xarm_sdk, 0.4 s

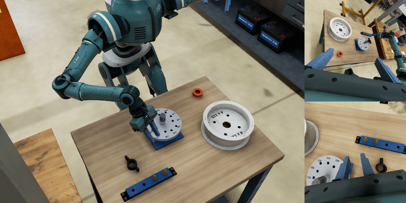R 542 -341 157, 52 13 -84, 24 -97 0, 28. L 326 237 428, 49 -64 -59, -49 -76 43, 110. Base. Camera 1050 -805 1137, -50 44 -75, 66 75 0
right.set_servo_cartesian([542.5, -340.6, 157.2, 179.9, -32.5, 14.2])
right.set_gripper_position(219)
left.set_servo_cartesian([326.2, 237.0, 428.4, 144.1, -43.3, -6.3])
left.set_gripper_position(850)
base.move(0.0, 0.0, 0.0)

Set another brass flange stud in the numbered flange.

right.set_servo_cartesian([610.8, -397.9, 122.2, 179.5, -32.2, 9.3])
left.set_servo_cartesian([326.2, 236.9, 428.3, 144.1, -43.3, -6.3])
